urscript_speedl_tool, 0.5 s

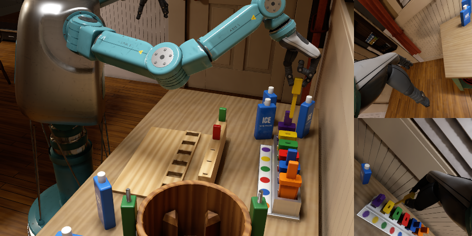R 323 359 860, 0 100 0, 97 0 -24, 8, tips 15 30 124, 15 61 125, 7 45 63. L -102 325 1483, 0 100 0, -96 0 -29, 96, tips 15 12 123, 21 -106 124, 4 -106 125. Base. Camera 628, 0 48 88, 100 0 0

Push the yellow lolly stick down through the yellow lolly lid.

speedl(in_tool([0.002, -0.005, 0.103, -0.05, 0.01, 0.02]), a=5) # right
rq_move(255) # right
set_thumb([0.000, 0.000, 0.000]) # right
set_index([0.000, 0.000, 0.000]) # right
set_middle([0.000, 0.000, 0.000]) # right
speedl(in_tool([0.000, 0.000, 0.000, 0.00, 0.00, 0.00]), a=5) # left
rq_move(0) # left
set_thumb([0.000, 0.000, 0.000]) # left
set_index([0.000, 0.000, 0.000]) # left
set_middle([0.000, 0.000, 0.000]) # left
set_base([0.000, 0.000, 0.000])
